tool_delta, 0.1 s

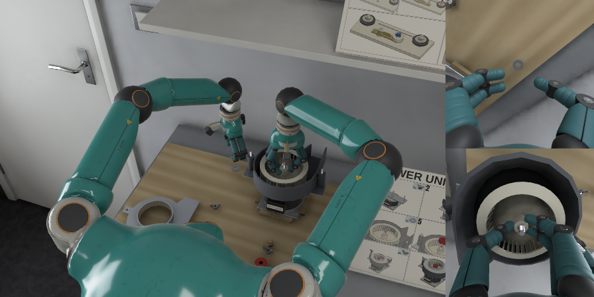R 104 1049 993, -4 100 1, -100 -4 7, 16, tips 0 -17 145, 12 16 146, -12 17 147. L -40 1119 1137, 0 100 0, -36 0 93, 42, tips 0 30 130, 12 -29 131, -12 -29 131. Base. Camera 1207, -4 70 72, 100 6 0

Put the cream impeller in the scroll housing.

R519506477500500500484t500508497i500495498m500494498 L498496525499499499495t500498505i500505499m500505499 B500500500
